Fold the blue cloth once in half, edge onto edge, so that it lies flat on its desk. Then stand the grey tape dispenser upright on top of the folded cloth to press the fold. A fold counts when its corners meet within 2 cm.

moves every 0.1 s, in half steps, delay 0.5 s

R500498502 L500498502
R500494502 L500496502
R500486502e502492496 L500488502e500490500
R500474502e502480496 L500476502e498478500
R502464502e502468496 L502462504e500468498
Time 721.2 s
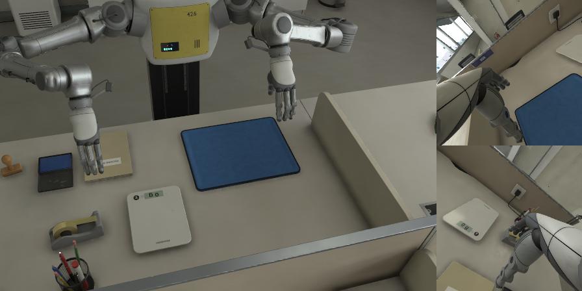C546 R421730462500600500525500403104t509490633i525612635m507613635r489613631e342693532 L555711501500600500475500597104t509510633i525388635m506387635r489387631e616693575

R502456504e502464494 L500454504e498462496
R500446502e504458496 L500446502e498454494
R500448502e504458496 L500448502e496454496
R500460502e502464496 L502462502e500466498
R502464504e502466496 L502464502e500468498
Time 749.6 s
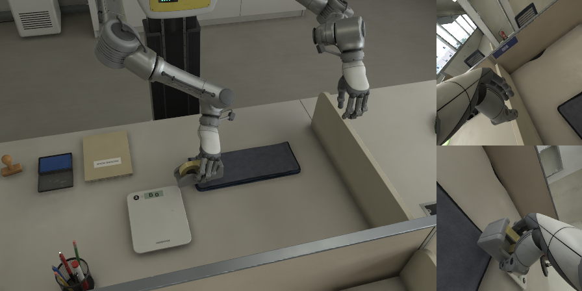C546 R503754471461590481527491404052t513516634i525584635m507586635r489588631e444659500 L607707493500600500475500597030t515473634i525427635m506426636r489426631e615687600

R587502557498500498500t503537490e575538557
R570516545t503537490e553556555
R538536528t503537490e526566544
R512540510t503537490e512556532
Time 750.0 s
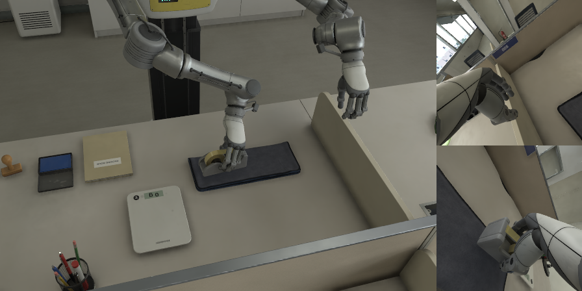C546 R525754484461590482526492404052t513516634i525584635m507586635r489588631e461664509 L607707493500600500475500597030t515473634i525427635m506426636r489426631e615687600

R500532502500500498500t503537490
R496518500t503537490
R496510502t503537490
R498502502t503537490m499487497
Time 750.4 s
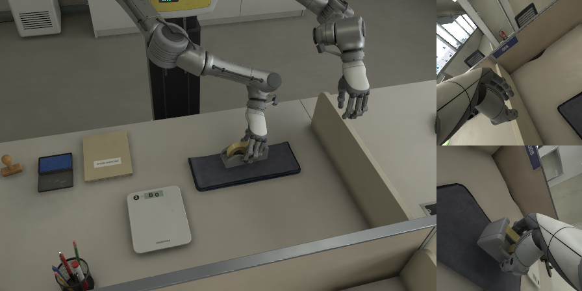C546 R538760492461590482526491404052t513516634i525583635m507585635r489588631e472673519 L607707493500600500475500597030t515473634i525427635m506426636r489426631e615687600

Rt503537490
R498496502t503537490
Rt503537490
Rt503537490
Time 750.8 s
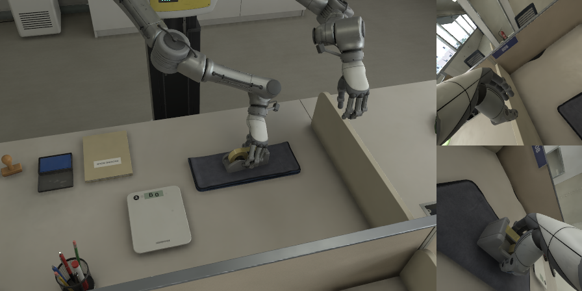C546 R538764492461590482526491404052t513516634i525583635m507585635r489588631e473678522 L607707493500600500475500597030t515473634i525427635m506426636r489426631e615687600

R498498502t501519497i499490499m500493499r500497500
Rt500499500i500499500m500499500r500500501
Ri500501500m500501500r500501500
hold
Rt500501500i500501500m500501500r500501499
Rt500500499i500501500m500501500r500502500
Rt499496500i500505500m500505500r500505500
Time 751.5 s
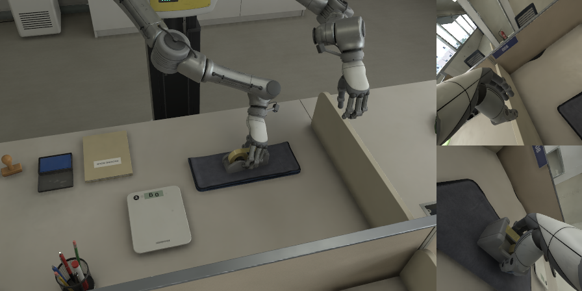C546 R538765492462590481526491404054t513515634i525584636m506586636r489588632e473678522 L607707493500600500475500597030t515473634i525427635m506426636r489426631e615687600

R496498500t499492500i500507500m500508500r500508500
Rt499493500i500507500r500507500
Rt500497500r500504500
Rt500501500i500501500m500500499r501500500
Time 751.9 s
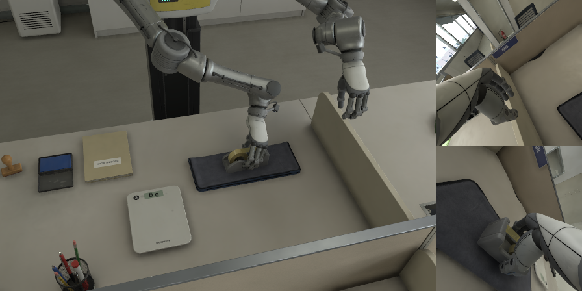C546 R538765492462590482526491404058t513513634i525586636m506588636r489590631e473678522 L607707493500600500475500597030t515473634i525427635m506426636r489426631e614687600

Rm500499500r500498500
R498490502t499497500i500504500m500503500r500503500
R498478502t499495500i500505500m500504500r500503500
R498462502
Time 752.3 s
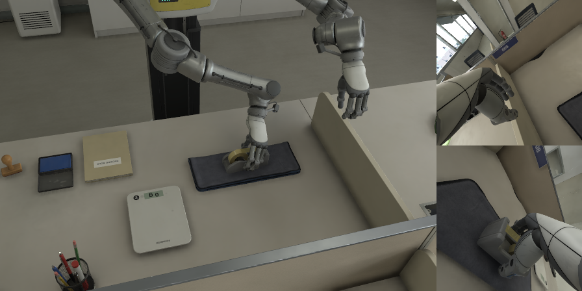C546 R538765492462590481526491404071t512507634i525594636m506595635r489597631e473678522 L607707493500600500475500597030t515473634i525427635m506426636r489426631e614687600

R498444502t500498500
R498430502
R498422500
R492420506
R482420514e494440476
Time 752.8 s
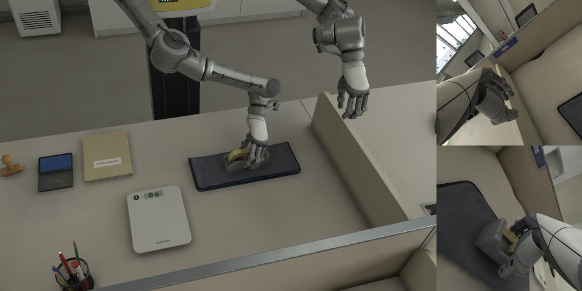C546 R538761492462590481526491404079t511504634i525598636m506598635r489599631e472676520 L607707493500600500475500597030t515473634i525427635m506426636r489426631e614687600

R466428528e488438474
R446438543e480430472
R431448555e474444474
R429452557e474452478
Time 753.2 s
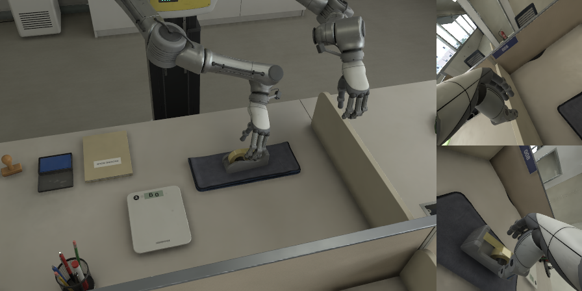C546 R537746492462591481526491404080t511503634i525599636m506599635r489599631e470666515 L607707493500600500475500597030t515473634i525427635m506426636r489426631e614687600

R439462549e484454486
R454472537e492458492
R472482524
R486492512
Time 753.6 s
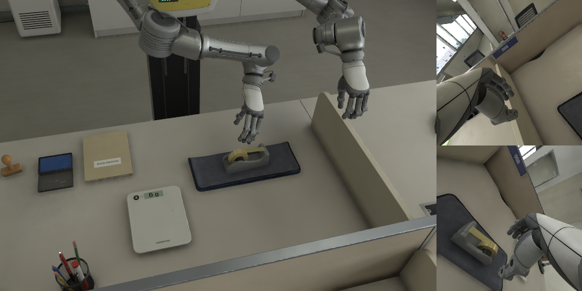C546 R526732501463591481526490404080t511503634i525599636m506599635r489599631e465653508 L607707493500600500475500597030t515473634i525427635m506426636r489426631e614686600

hold
hold
hold
hold
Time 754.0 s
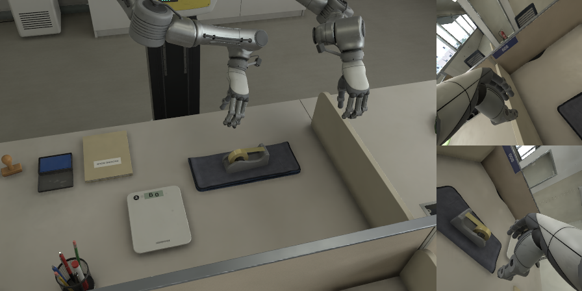C546 R519727508462591481526491404080t511503634i525599636m506599635r489599631e462645506 L607707493500600500475500597030t515473634i525427635m506426636r489426631e614686600

hold
R496500500
R494500498
hold
hold
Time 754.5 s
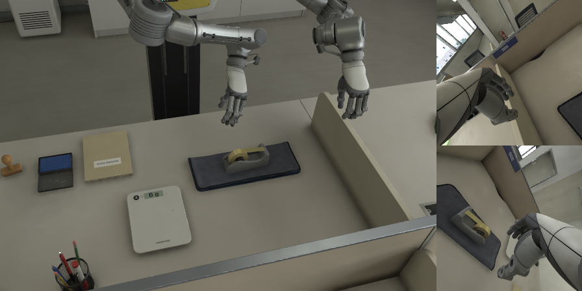C546 R518727508462590481526491404080t511503634i525599636m506599635r489599631e462644506 L606707493500600500475500597030t515473634i525427635m506426636r489426631e614686600

hold
hold
hold
R498498502
hold
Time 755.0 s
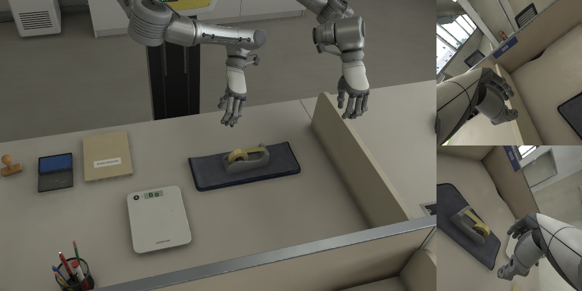C546 R518727508462590481526491404080t511503634i525599636m506599635r489599631e461645506 L607707493500600500475500597030t515473634i525427635m506426636r489426631e614686600

hold
hold
hold
hold
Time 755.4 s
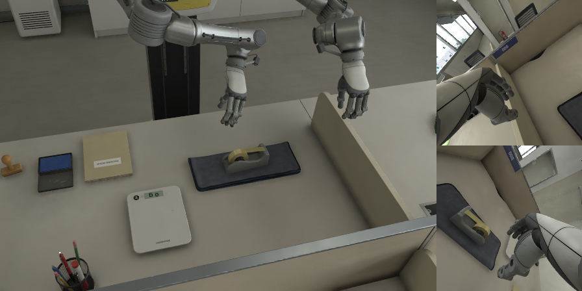C546 R518727508462590481526491404080t511503634i525599636m506599635r489599631e461645506 L607707493500600500475500597030t515473634i525427635m506426636r489426631e614686600

hold
hold
hold
hold
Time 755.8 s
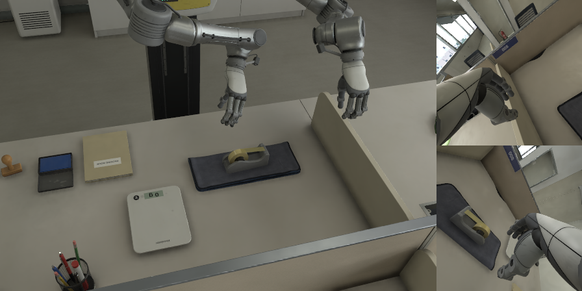C546 R518727508462590481526491404080t511503634i525599636m506599635r489599631e462645506 L607707493500600500475500597030t515473634i525427635m506426636r489426631e614686600

done
